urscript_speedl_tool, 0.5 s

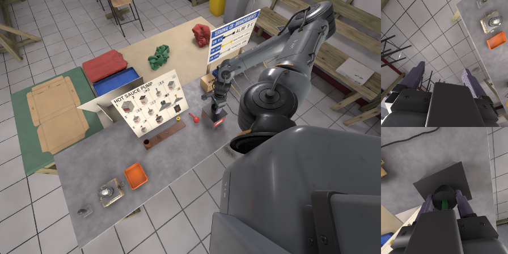R 158 738 465, 0 100 0, 37 0 -93, 54. L -326 434 -361, 0 100 0, 19 0 98, 94. Base. Head -79 66. Camera 1718, 0 91 41, 100 0 0

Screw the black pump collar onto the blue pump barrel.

speedl(in_tool([0.000, 0.000, 0.002, 0.00, 0.00, 1.92]), a=5) # right
rq_move(135) # right
speedl(in_tool([0.000, 0.000, 0.000, 0.00, 0.00, 0.00]), a=5) # left
rq_move(0) # left
set_base([0.000, 0.000, 0.000])
set_head([0.00, 0.00])
